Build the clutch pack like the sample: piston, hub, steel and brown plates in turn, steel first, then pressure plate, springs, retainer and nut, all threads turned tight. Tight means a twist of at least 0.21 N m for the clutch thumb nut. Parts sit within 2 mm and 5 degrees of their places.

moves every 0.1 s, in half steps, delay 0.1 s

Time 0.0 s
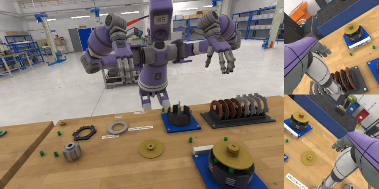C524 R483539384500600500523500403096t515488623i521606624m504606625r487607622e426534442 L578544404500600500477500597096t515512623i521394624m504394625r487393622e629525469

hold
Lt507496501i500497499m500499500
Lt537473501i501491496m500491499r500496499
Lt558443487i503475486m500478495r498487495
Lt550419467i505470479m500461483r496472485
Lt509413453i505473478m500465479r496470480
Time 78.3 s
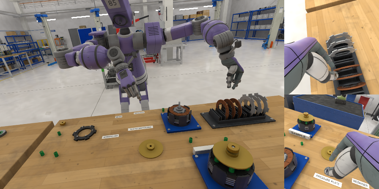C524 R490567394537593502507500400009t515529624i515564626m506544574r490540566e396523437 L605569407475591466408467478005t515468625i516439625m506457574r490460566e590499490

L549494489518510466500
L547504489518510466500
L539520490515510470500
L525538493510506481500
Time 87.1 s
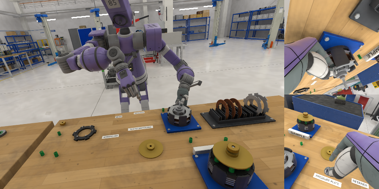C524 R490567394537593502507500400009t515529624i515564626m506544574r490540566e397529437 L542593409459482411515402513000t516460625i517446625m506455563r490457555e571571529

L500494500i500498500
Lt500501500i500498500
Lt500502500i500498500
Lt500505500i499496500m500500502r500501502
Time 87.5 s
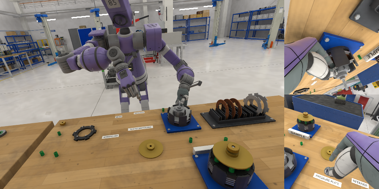C524 R490567394537593502507500400009t515529624i515564626m506544574r490540566e397529437 L542593409459482411515402513000t515462625i516443626m506455563r490457555e571571529

Li499495499r500501505
Lm500501507r500501505
L500500502i499496500m500501504r500501505
L505502512i499495501m500502505r500501505
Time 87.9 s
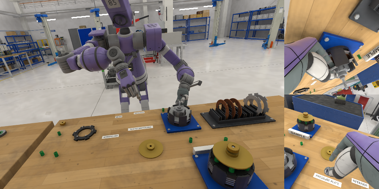C524 R490567394537593502507500400009t515529624i515564626m506544574r490540566e397529437 L542592409459482411514402513003t515467625i516441624m507456567r490458560e571571529

L510502523i499495501m500501504r500501504
L513498529r500501503
L513490531i499499500m500500502r500501502
L511474527m500499502
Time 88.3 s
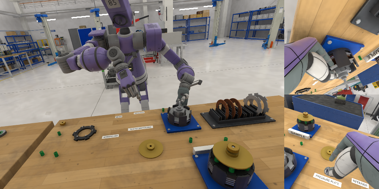C524 R490567394537593502507500400009t515529624i515564626m506544574r490540566e397529437 L545592414459482411515402513005t515467625i515435626m507457572r490459565e573568535

L512458523502500498500i500502500
L522448514507504489500i500503500
L529446505514510480500
L534458494519514474500i500502500
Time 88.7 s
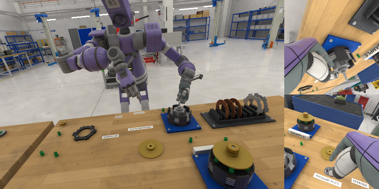C524 R490567394537593502507500400009t515529624i515564626m506544574r490540566e397529437 L548584418457487411510401509005t515467625i515437626m507456574r490460566e579560536

L533470488521516472500
L533478484521516472500i500501500e551428450
L531484485521516472500
L532484482521516470500
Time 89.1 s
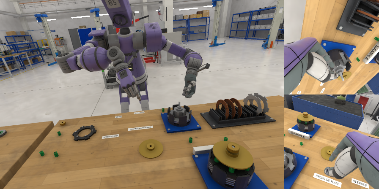C524 R490567394537593502507500400009t515529624i515564626m506544574r490540566e397529437 L554578416447509416490401495004t515467625i515439626m507456574r490460566e589546527

L530486483521516470500
L530484483521514470500
L530484483523514469500
L532484482523516469500
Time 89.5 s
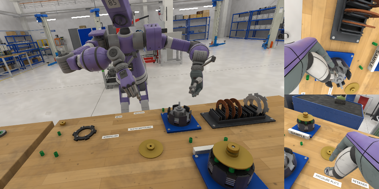C524 R490567394537593502507500400009t515529624i515564626m506544574r490540566e397529437 L560576412443533425468407483004t515467625i515439626m507456574r490460566e594533516

L528486483521516472500
L528486483521516472500
L526484481521516470500
L526484481521516470500
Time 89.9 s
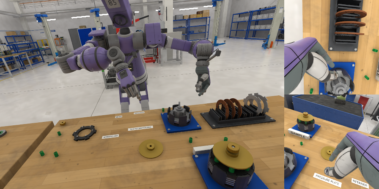C524 R490567394537593502507500400009t515529624i515564626m506544574r490540566e397529437 L567575410444556438447419474004t515467625i515439626m507456574r490460566e592538504

L526484479521514470500
L526486481521514470500
L526486481521516470500
L526486481521516472500
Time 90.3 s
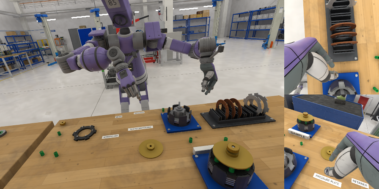C524 R490567394537593502507500400009t515529624i515564626m506544574r490540566e397529437 L572572406453575454428437471004t515467625i515439626m507456574r490460566e588539491

L524486481521514472500
L524488481521514470500
L524488481521514470500e485474451
L526488481521516470500e485470455
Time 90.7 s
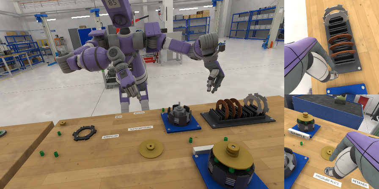C524 R490567394537593502507500400009t515529624i515564626m506544574r490540566e397529437 L578570403466589471414458472004t515467625i515439626m507456574r490460566e583537480

L526490483521516470500
L524492483521516470500
L524496481521514470500
L524506481519514472500
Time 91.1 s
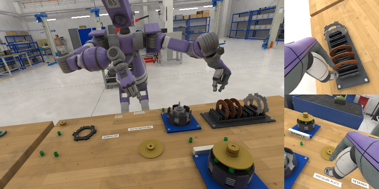C524 R490567394537593502507500400009t515529624i515564626m506544574r490540566e397529437 L584568400484598488404481477004t515467625i515439626m507456574r490460566e579533472

L522520484519514474500
L515534490512510481500
L508540495505506489500
L504532500502502496500
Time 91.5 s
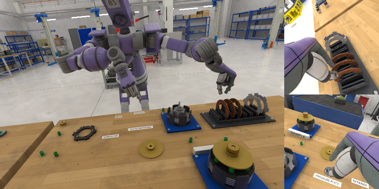C524 R490567394537593502507500400009t515529624i515564626m506544574r490540566e397529437 L588573398499600499401499484004t515467625i515439626m507456574r490460566e576534468

hold
hold
hold
L498514500
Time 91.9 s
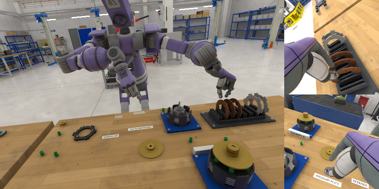C524 R490567394537593502507500400009t515529624i515564626m506544574r490540566e397529437 L589576398500600500401500485004t515467625i515439626m507456574r490460566e576535468

L500528500
L500536500
L500530500
L500520500
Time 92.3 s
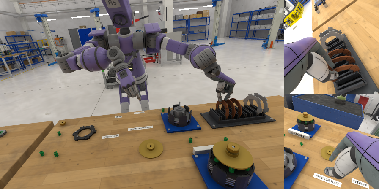C524 R490567394537593502507500400009t515529624i515564626m506544574r490540566e397529437 L589582398500600500401500485004t515467625i515439626m507456574r490460566e575537468

hold
L500500500
Lt500496500i501503500
Lt500494500i501506500
Lt500494500
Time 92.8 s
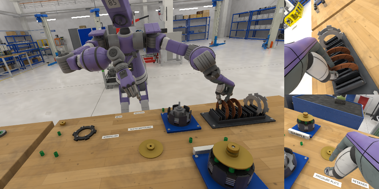C524 R490567394537593502507500400009t515529624i515564626m506544574r490540566e397529437 L589583398500600500401500485002t515465625i516440626m507456574r490460566e575538468

Lt499494500i500506500
Lt499495500i500506500
Lt500495498i501505498
Lt502491496i502509496m500500498r500500498
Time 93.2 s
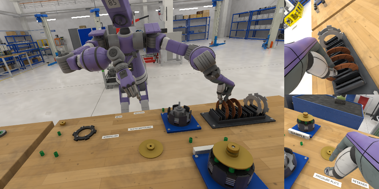C524 R490567394537593502507500400009t515529624i515564626m506544574r490540566e397529437 L589583398500600500401500485000t515461626i516445627m507456574r490460566e575538468

Lt502488495i502509496m500500497r500500497
Li501507496m500500497r500500497
L500496500m500500497r500500497
L500476500m500500497r500500497
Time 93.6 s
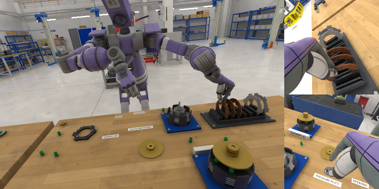C524 R490567394537593502507500400009t515529624i515564626m506544574r490540566e397529437 L589583398500600500401500485000t515461625i516447626m507456571r490460563e575538469

L500448500
L500416500t502490497i502510497m500500497r500500497e507462493
L498400500e509446491
L498394496498498504500m500500497r500499497e509428489
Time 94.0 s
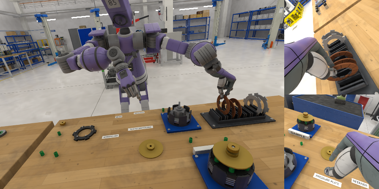C524 R490567394537593502507500400009t515529624i515564626m506544574r490540566e397529437 L589571398500600500401500485000t515459624i516445626m507456567r490460559e577531468

L495402490497496512500e505422487
L490438481492492523500t501491497i501510496m500500497e497446486
L483476474489490531500m500499498r500499499e490476485
L481500470488488537500
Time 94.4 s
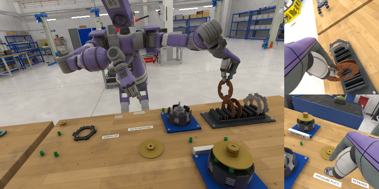C524 R490567394537593502507500400009t515529624i515564626m506544574r490540566e397530437 L587555395489599496402489481000t515459624i516445626m507456564r490459557e576520465

L483508472486488538500
R500500500 L481510472486488536500m500500499r500499499
L481512474486488536500
L479514476486488536500
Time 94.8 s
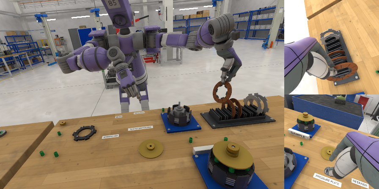C524 R490567394537593502507500400009t515529624i515564626m506544574r490540566e397530437 L582556389464592485411462475000t515459624i516445626m507455563r490458556e574521462

L478514480486488536500
L476514484486488536500
L477514490485486534500
L476514497483486532500
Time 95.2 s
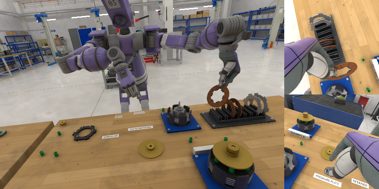C524 R490567394537593502507500400009t515529624i515564626m506544574r490540566e397530437 L576558384444579473426438473000t515459624i516445626m507455563r490457556e575524463

L472516503481484532500
L469518511481484532500
L466518518479482532500
L464516524479482530500e536534573
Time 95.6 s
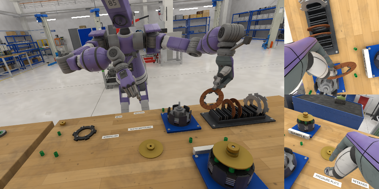C524 R490567394537593502507500400009t515529624i515564626m506544574r490540566e397530437 L570561385432560458445420474000t515459624i516445626m507455563r490457556e580532473

L461518530479482528500e537528581
L462516536479482526500
L458520541479480528500
L458518543479480528500
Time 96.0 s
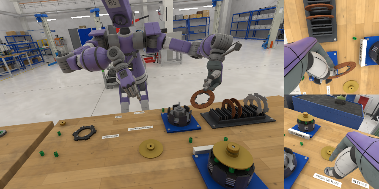C524 R490568394537593502507500400009t515529624i515564626m506544574r490540566e397529437 L562564390430539441465408481000t515460624i516445625m507455563r490457556e588537490

L456520543479480526500
L456520541479480526500
L456518541479480526500
L456520539479480526500
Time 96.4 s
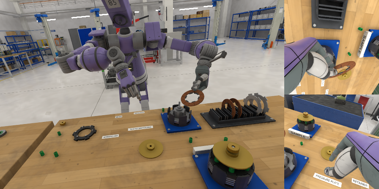C524 R490567394537593502507500400009t515529624i515564626m506544574r490540566e397529437 L553567398434516426486401491000t515460624i516445625m507455563r490457556e593534507

L456522541477480527500
L460526536478482524500
L465532530482484522500
L474546521488488517500
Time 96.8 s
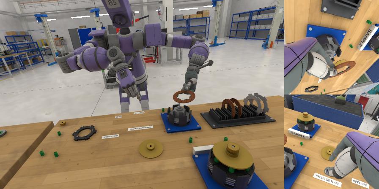C524 R490567394537593502507500400009t515529624i515564626m506544574r490540566e397529437 L545571406444494417504400505000t515460625i516445625m507455563r490457556e595528515

L485554512493494509500e494530501
R500500500 L492556505
L496550502498500500500
L500530500
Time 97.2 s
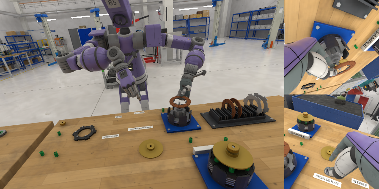C524 R490567394537593502507500400009t515529624i515564626m506544574r490540566e397529437 L542581408448487415509401510000t515460625i516445625m507455563r490457556e594535515

L502510500
hold
hold
L500500500
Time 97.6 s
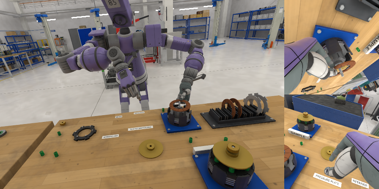C524 R490567394537593502507500400009t515529624i515564626m506544574r490540566e397529437 L542584408448487415509401510000t515460625i516445625m507455563r490457556e593535515

hold
L500502500
L500512500500504502500
L500522500498506504500e494522499
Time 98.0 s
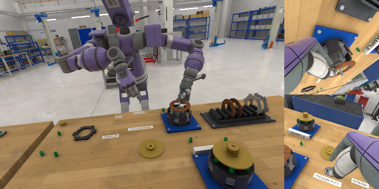C524 R490567394537593502507500400009t515529624i515564626m506544574r490540566e397529437 L542584408448487416509401510000t515460625i516445625m507455563r490457556e593536515

L500524498e492528501
L500522500498502500500e492526505
L502518500e492522505
L500516502e494518505
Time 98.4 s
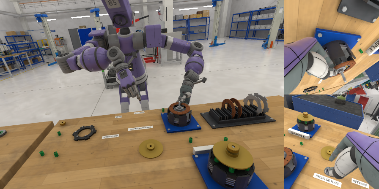C524 R490567394537593502507500400009t515529624i515564626m506544574r490540566e397529437 L542589408446485417511401510000t515460625i516445625m507455563r490457556e592541515

L500514500e494516503
L500516500t501492497i501507497e494516503
Lt500497499i500502499e496508500
L500500500t500501500i500499500
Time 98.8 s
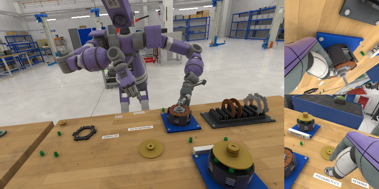C524 R490567394537593502507500400009t515529624i515564626m506544574r490540566e397529437 L543592408446485417511401510000t515461625i516446625m507455563r490457556e591544516

Li500498500
L500496500t500502500i500498500
Lt500502500i499497500
Lt500506500i499494500m500500502r500501502
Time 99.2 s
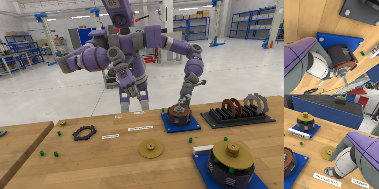C524 R490567394537593502507500400009t515529624i515564626m506544574r490540566e397529437 L543591408446485417511401510000t515462625i516443625m507455563r490457556e591543516

Lt500505500i499494500r500501505
Li499493500m500501507r500501505
L500504502m500501504r500501506
L503504512i499493501m499501507r500501505
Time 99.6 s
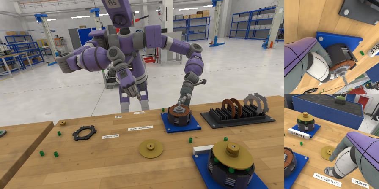C524 R490567395537593502507500400009t515529624i515564626m506544574r490540566e397529437 L543591408446485417511401510004t515467625i516441624m507456567r490459561e591543516

L508504523m499500505r500501504
L513500531i499493502m500500505
L515492531r500500501
L513474527i500503500m500500501r500500501
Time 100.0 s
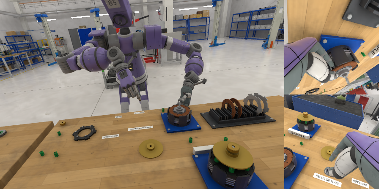C524 R490567394537593502507500400009t515529624i515564626m506544574r490540566e397530437 L545591413446486417511401510007t515467625i515434626m506457573r490460565e592541521

L516458522500502500500i500505499
L532444515499510494500i501505499
L551440507499520486500
L566450497498528480500i500501500
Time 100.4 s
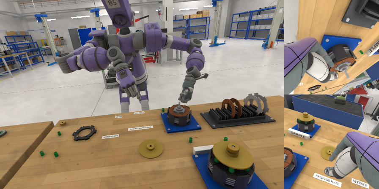C524 R490567394537593502507500400009t515529624i515564626m506544574r490540566e397529437 L550582417442487420509401510005t515468625i516438625m506457574r490460566e594532525

L573464488497530476500
L573476482495530476500e507484469
L571476482497530474500e509472457
L571478484501528472500e507476455
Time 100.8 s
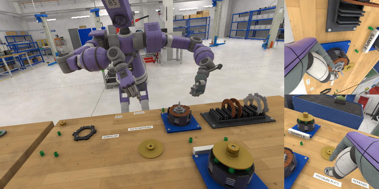C524 R490567394537593502507500400009t515529624i515564626m506544574r490540566e397530437 L563576415425497434495401511005t515468625i515439625m506457574r490460566e595529521

L571478484505524469500e502496462
L569480487509520467500
L563482487510516465500
L563482487510512463500
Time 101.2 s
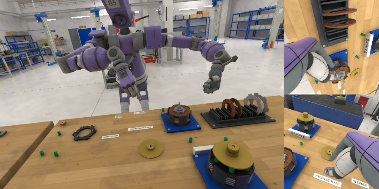C524 R490567394537593502507500400009t515529624i515564626m506544574r490540566e397530437 L577572413416517448475404510005t515468625i515439625m506457574r490460566e595530513

L557484488512508463500
L553484488512506463500
L551484489512506463500
L549488489514504462500
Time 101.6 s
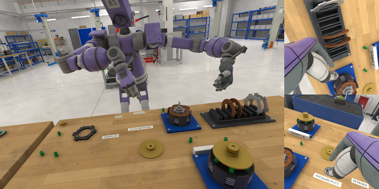C524 R490567394537593502507500400009t515529624i515564626m506544574r490540566e397530437 L589570411421542455451413505005t515468625i515439625m506457574r490460566e594532506

L547488489514502462500
L543490491514500462500
L543490491514498462500
L541492492512498463500
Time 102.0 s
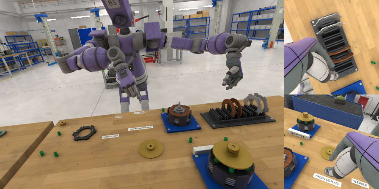C524 R490567394537593502507500400009t515529624i515564626m506544574r490540566e397530437 L600569409435566462429429498005t515468625i515439625m506457574r490460566e592532498

L541492492512498463500
L541492492514498460500
L541492492514498462500
L541494492514498462500
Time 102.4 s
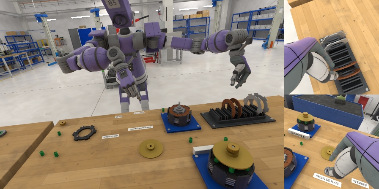C524 R490567394537593502507500400009t515529624i515564626m506544574r490540566e397530437 L609568408456584468413451491005t515468625i515439625m506457574r490460566e591531492

L539496492514498462500
L539496492514498462500
L539498492514498462500
L539510492512498463500
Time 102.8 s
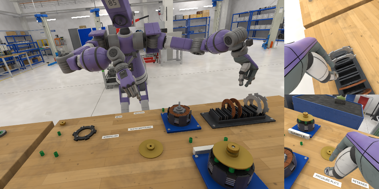C524 R490567394537593502507500400009t515529624i515564626m506544574r490540566e397530437 L618567406480595476404476487005t515468625i515439625m506457574r490460566e588531487

L536526494512498465500
L524540495508498477500
L512546497505498487500
L504532500
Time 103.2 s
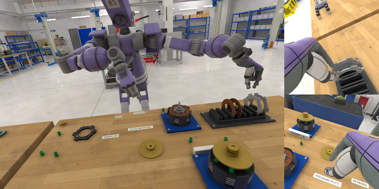C524 R490567394537593502507500400009t515529624i515564626m506544574r490540566e397530437 L625573405500598482401497484005t515468625i515439625m506457574r490460566e586534484

hold
hold
hold
R512502503498492504500 L502514500
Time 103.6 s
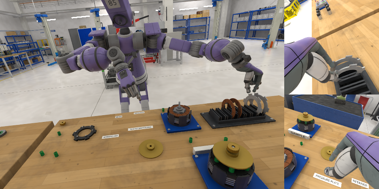C524 R490567394537593502507500400009t515529624i515564626m506544574r490540566e397530437 L626575405501599483401499484005t515468625i515439625m506457574r490460566e586535484

R527504507495486507500 L502526500
R543506509493478511500 L500534500
R552506513491472513500 L500532500498500500500t500496500i500503500
R558506514490468515500 L500520500t500494500i501505500
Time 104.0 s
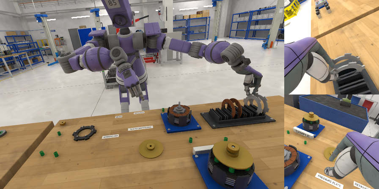C524 R496568396531595503518497402009t515529624i515564626m506544574r490540566e403529435 L626581405501599483401498484005t515468625i515439625m506457574r490460566e586537484

R560508516488468515500 Lt500494500i501505500
R562508514488468515500e557482490 Lt500494500i501505500
R562508516488468517500 Lt500494500i500505500
R562506516488468517500 Li500505500
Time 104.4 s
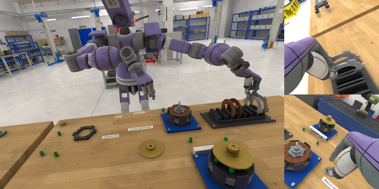C524 R508570398519598501541493409009t515529624i515564626m506544574r490540566e415526433 L626582405501598482401498484000t515461625i516444626m506457574r490460566e586537484

R560510516490468515500 Lt500495498i500504498
R558508514490468515500 Lt501491496i502508496m500500498r500500497
R558508514490468515500 Lt501489495i502510495m500500497
R560506516488468515500 Lt501490496i502510496m500500497r500500497
